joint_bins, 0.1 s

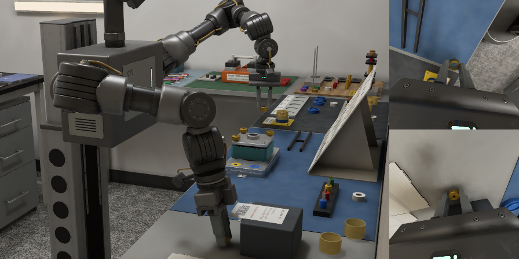R joints 114 56 -123 94 -65 5 126, 567 -465 16, 23 1 -97, -3 100 0, 25. L joints 136 54 -128 122 -78 22 -107, 426 391 106, 0 0 -100, -98 -20 0, 25. Torso joints 577. Base. Camera 908 -1486 566, -36 89 -28, 93 37 0

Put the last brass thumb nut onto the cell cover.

131 129 129 130 125 129 128 49 128 128 128 128 128 128 128 49 128 128 128 128
